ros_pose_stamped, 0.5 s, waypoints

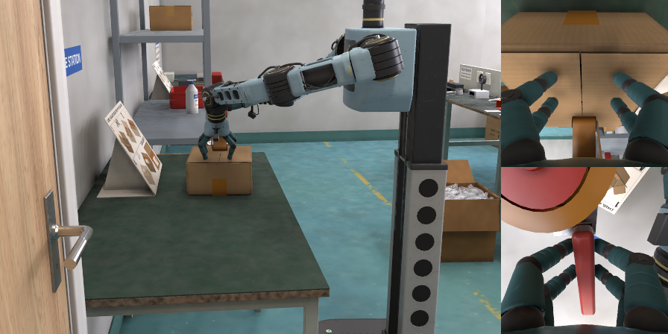R 516 -221 1070, 100 1 0, -1 90 -44, 15, tips 19 -16 130, 19 15 130, -19 17 130, -19 -14 130. L 519 -165 886, 0 -37 -93, 100 0 0, 64, tips 18 41 131, 19 -39 131, -19 -43 131, -19 43 131. Base. Camera 401 1767 1328, 0 -97 -25, -100 0 -1
right_pose: {position: {x: 0.5160, y: -0.2210, z: 1.0696}, orientation: {x: -0.163, y: 0.689, z: -0.158, w: 0.688}}
right_gripper: {position: 0.0148}
right_thumb: {thumb_x: 0.0190, thumb_y: -0.0158, thumb_z: 0.1303}
right_index: {index_x: 0.0186, index_y: 0.0152, index_z: 0.1300}
right_middle: {middle_x: -0.0186, middle_y: 0.0171, middle_z: 0.1305}
right_ring: {ring_x: -0.0186, ring_y: -0.0138, ring_z: 0.1302}
left_pose: {position: {x: 0.5188, y: -0.1649, z: 0.8857}, orientation: {x: 0.693, y: 0.696, z: -0.133, w: 0.134}}
left_gripper: {position: 0.0639}
left_thumb: {thumb_x: 0.0182, thumb_y: 0.0408, thumb_z: 0.1308}
left_index: {index_x: 0.0186, index_y: -0.0393, index_z: 0.1305}
left_middle: {middle_x: -0.0186, middle_y: -0.0428, middle_z: 0.1309}
left_ring: {ring_x: -0.0186, ring_y: 0.0429, ring_z: 0.1312}
base: {forward: 0.0000, left: 0.0000, turn_left: 0.000}

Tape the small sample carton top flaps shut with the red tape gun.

right_pose: {position: {x: 0.5161, y: -0.1885, z: 1.0598}, orientation: {x: -0.183, y: 0.683, z: -0.179, w: 0.684}}
right_gripper: {position: 0.0000}
right_thumb: {thumb_x: 0.0197, thumb_y: 0.0141, thumb_z: 0.1134}
right_index: {index_x: 0.0166, index_y: -0.0233, index_z: 0.1028}
right_middle: {middle_x: -0.0206, middle_y: -0.0268, middle_z: 0.0975}
right_ring: {ring_x: -0.0196, ring_y: 0.0280, ring_z: 0.0963}
left_pose: {position: {x: 0.5079, y: -0.1104, z: 1.0028}, orientation: {x: 0.689, y: 0.694, z: -0.147, w: 0.149}}
left_gripper: {position: 0.0834}
left_thumb: {thumb_x: 0.0182, thumb_y: 0.0499, thumb_z: 0.1308}
left_index: {index_x: 0.0186, index_y: -0.0495, index_z: 0.1311}
left_middle: {middle_x: -0.0186, middle_y: -0.0501, middle_z: 0.1309}
left_ring: {ring_x: -0.0186, ring_y: 0.0501, ring_z: 0.1312}
